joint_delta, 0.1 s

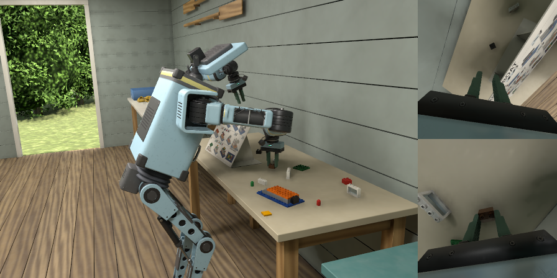R joints 109 27 -101 100 -101 77 37, 480 -95 39, 1 0 -100, -61 79 -1, 30. L joints 146 62 -95 119 -84 91 -19, 475 295 326, 31 1 -95, -92 -25 -30, 24. Torso joints 401. Base. Camera -365 -1718 615, 29 93 -23, 95 -31 -4

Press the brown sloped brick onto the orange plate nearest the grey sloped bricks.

R528568507575518519429470 L500499500500500500501500 B500500500
